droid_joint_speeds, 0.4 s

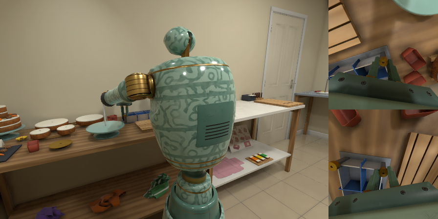R joints 80 2 -54 49 97 -126 150, 621 -69 921, 0 1 -100, -93 -37 0, 24. L joints 81 23 -61 61 108 -125 -136, 620 216 924, 0 1 -100, 53 85 0, 23. Torso joints 294. Base. Camera -572 416 1222, 89 -40 -22, -42 -91 -3

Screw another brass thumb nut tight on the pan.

[0.01, 0.00, 0.00, -0.02, 0.02, 0.01, 0.31, 1.00, 0.00, 0.00, 0.00, 0.00, 0.00, 0.00, 0.00, 1.00, 0.000, 0.000, 0.000, 0.000]
